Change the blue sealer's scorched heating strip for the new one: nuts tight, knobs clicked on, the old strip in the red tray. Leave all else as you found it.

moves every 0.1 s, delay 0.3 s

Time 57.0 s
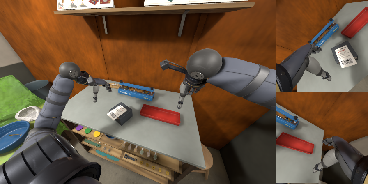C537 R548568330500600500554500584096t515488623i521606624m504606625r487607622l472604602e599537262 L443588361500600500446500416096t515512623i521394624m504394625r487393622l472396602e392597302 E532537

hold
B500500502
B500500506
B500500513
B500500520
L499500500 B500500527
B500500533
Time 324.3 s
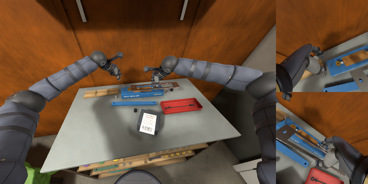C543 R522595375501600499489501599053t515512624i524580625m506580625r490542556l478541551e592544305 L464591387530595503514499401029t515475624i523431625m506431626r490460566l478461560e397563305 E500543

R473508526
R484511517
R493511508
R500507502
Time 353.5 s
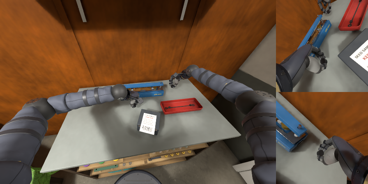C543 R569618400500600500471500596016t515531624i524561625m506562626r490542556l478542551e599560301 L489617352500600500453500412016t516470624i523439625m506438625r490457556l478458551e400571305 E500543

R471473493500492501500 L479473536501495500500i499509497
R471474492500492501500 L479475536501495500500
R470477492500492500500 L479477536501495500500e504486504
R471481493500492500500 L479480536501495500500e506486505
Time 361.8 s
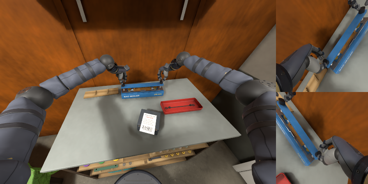C543 R543600394500600500449500586024t515527624i524564625m506567625r490541563l479540558e595553304 L469600386500600500467500406027t516474624i525432626m506432625r490459563l478460556e403561308 E500543

Ri500501500r500500502 Lr500500502l501500501
hold
R500503500 L500503500r500501501
R500508500 L500508500l500501501
R500511500 L500512500
R501511500 L500511500
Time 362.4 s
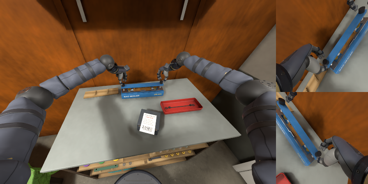C543 R543600394500600500449500586030t515524624i524569625m506569625r490540566l479539560e595553304 L469600386500600500467500406030t515476625i524430626m506430625r490459566l479460559e403562308 E500543

R500507500 L500508500
R500503500
hold
hold
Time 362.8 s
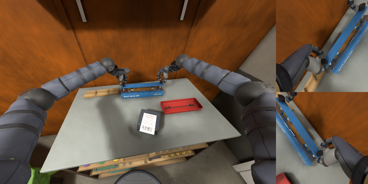C543 R543605394500600500449500586030t515524624i524569625m506569625r490540566l479539560e595555304 L469605386500600500467500406030t515476625i524430626m506430625r490460566l478461560e403564308 E500543

Rt500505500i500495500m500495500 Lt500493500i500506500m500505500
hold
Rt500505500i500495500m500494500 Lt500494500i500506500m500505500
Rt500504500i500495500m500494500 Lt500494500i500506500
Rt500504500i500495500m500499500 Lt500499500i500506500m500500499
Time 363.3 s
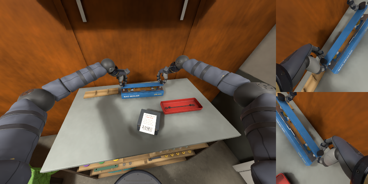C543 R543605394500600500449500586025t515527624i524567625m506567626r490540566l479539560e595555304 L469605386500600500467500406024t515472625i524434626m506433625r490460566l478461560e403564308 E500543

Rt500502499i500498499m500497498 Lt500495498i499503499m500503499
Rt501510497i499496498m499494497r500500498l500500498 Lt501487496i498505498m500507498r500499498l501499498
Rt501514496i499494498m499491497r500500497l501500497 Lt502484495i498507497m500508498r500500497
R500498499m500492497 L499498500r500500497l501500497
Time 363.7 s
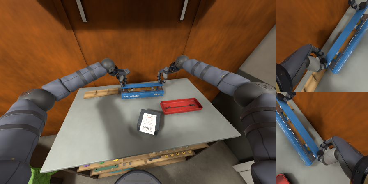C543 R543605394500600500449500586019t515530624i524563626m507564626r490540566l479539560e595555304 L469605386500600500467500406018t515469625i524438626m506435625r490460566l478461560e403564308 E500543

R500496499i499493498m500492497r500500497l501501497 L499496500r500500497l501500497
R500495500r500500497 L500495500t501485495r500500497
Rt501514495i498492497m500491496l500500498 Lt501482494i499508497m499508496r500500497l500500498
Rt501516494i498491497m500490496r500500497l500500498 Lt501480493i499509497m499509496r500500497l500500498
Rt501519494i498490497m499489496l500500498 Lt502479493i499510497m499510496l500500498
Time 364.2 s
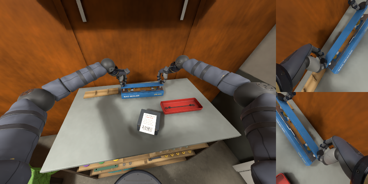C543 R543605393500600500449500586017t516531624i524563625m506563626r490540562l479540556e595555304 L469605386500600500467499406016t515469625i524438626m507436626r490460562l479460556e403563308 E500543

Rr500501497l500501498 Lr500499497l500499498
Rt500510498i499495499m500495498r500500499l500500499 Lt501489497i499505498m500505498r500500499l500500499
Rt500500499i500501500m501501500r500500502l500500501 Lt500500499i499499500m501500500r500500501l500500501
Rt500499500i500502500m501502500r500500502 Lt500501500i499498500m500498500
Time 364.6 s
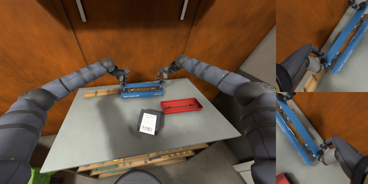C543 R543605394500600500449500586016t516531624i524562625m506562626r491540558l479540553e595555304 L469605386500600499467499406016t515468625i524439625m506436625r490460559l479460553e403563308 E500543

Rt500498500i500503500m500503500 Lt500502500i500497500m500497500
Rt500497500i500504500m500504500 Lt500503500i500496500m500496500
Rt500493500i500507500m500508500r500500502l500500501 Lt500507500i500492500m500493500r500500502l500500502
Rt500493500i500507500l500500503 Lt500508500i500491500m500494500l501501504
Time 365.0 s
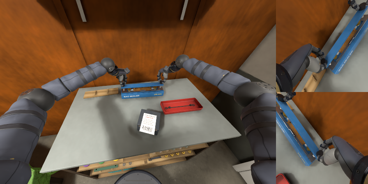C543 R543604394500600500449500586021t515529624i524564626m507564626r491541559l479540554e595554304 L469604387500600500467500406020t515471625i524437626m506435625r490460559l478460554e403563308 E500543

R500501499t500495500m500505499 L500501499i500494500r500500502
Rr499500502 Lr500500502
Ri500501500l500500502 Lr500500502l500500502
Rr500500502 Lr500500502
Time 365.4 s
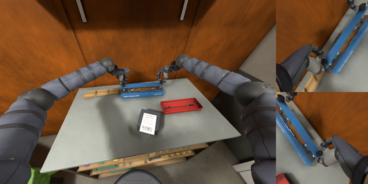C543 R543604394500600500449500586035t515522624i524572626m507572626r491541561l478540556e595555304 L469604386500600500467500406035t515478625i524428625m506428625r490460562l479461557e403563308 E500543

Rr500500502 Lr500500502
R500495500r500500502 L500494500r500500502l500500501
R500485500r500500502l500499501 L500484500
R503476498e502487498 L498476498
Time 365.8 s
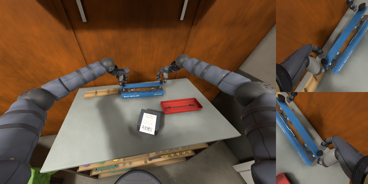C543 R543604394500600500449500586038t515521624i524573626m507574625r490541564l478540558e595555304 L469604386500600500467500406037t515480625i524427625m506427625r490460564l479461559e403563308 E500543

R508473495e507484495 L493474493
R517474490l501500501 L485474487
R526475484 L477476479
R531476483 L473476476e472488483
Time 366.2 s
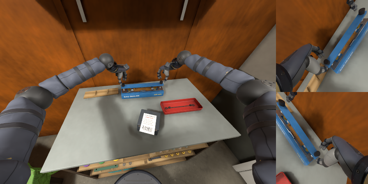C543 R545596393500600500449500586038t515521624i524573626m507574625r490540566l478539559e596550303 L468595385500600500467500406037t515480625i524427625m506427625r490460566l479461560e401560308 E500543

R530480483 L474481476e472490481
R525485486 L479485481
R518491490 L485490487
R510494495 L492493493
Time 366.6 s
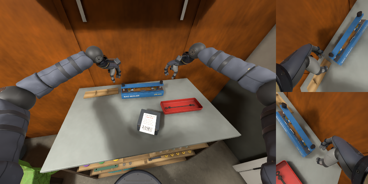C543 R557585386500600501449499586038t515521624i524573626m507574625r490540566l479539560e606546296 L457585376500600501467501406037t515480625i524427625m506427625r490460566l479461560e390555301 E500543

R504497498 L497498497
hold
hold
hold
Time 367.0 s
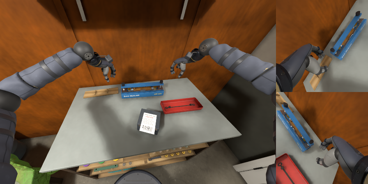C543 R562582383500600500449500586038t515521624i524573626m507574625r490540566l479539560e610545292 L453581372500600500467500406037t515480625i524427625m506427625r490460566l479461560e386553298 E500543

hold
hold
hold
hold
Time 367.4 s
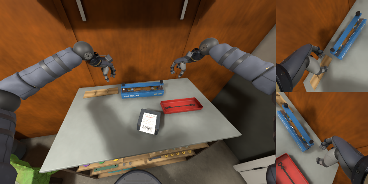C543 R562582383500600500449500586038t515521624i524573626m507574625r490540566l479539560e609545292 L453582372500600500467500406037t515480625i524427625m506427625r490460566l479461560e386553298 E500543

hold
hold
R500500500
hold
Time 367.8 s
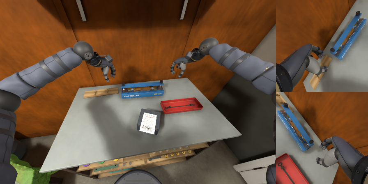C543 R562582383500600500449500586038t515521624i524573626m507574625r490540566l479539560e609545292 L453582372500600500467500406037t515480625i524427625m506427625r490460566l479461560e386553298 E500543

done
